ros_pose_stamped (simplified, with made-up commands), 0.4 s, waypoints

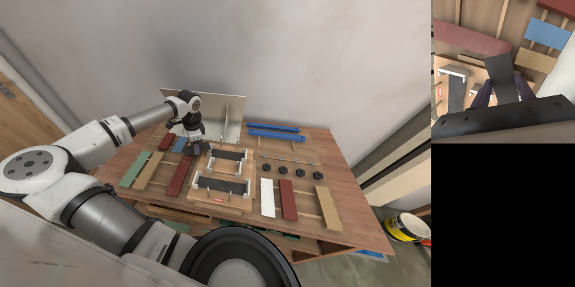R 624 248 120, 0 1 -100, 80 60 0, 49. Base. Camera 246 26 590, 66 22 -72, 32 -95 0
pose: {position: {x: 0.6241, y: 0.2477, z: 0.1198}, orientation: {x: -0.445, y: -0.896, z: -0.004, w: 0.003}}
gripper: {position: 0.0494}
base: {forward: 0.0000, left: 0.0000, turn_left: 0.000}

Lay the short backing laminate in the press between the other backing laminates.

pose: {position: {x: 0.6034, y: 0.1222, z: 0.1118}, orientation: {x: -0.640, y: -0.769, z: 0.003, w: 0.002}}
gripper: {position: 0.0465}
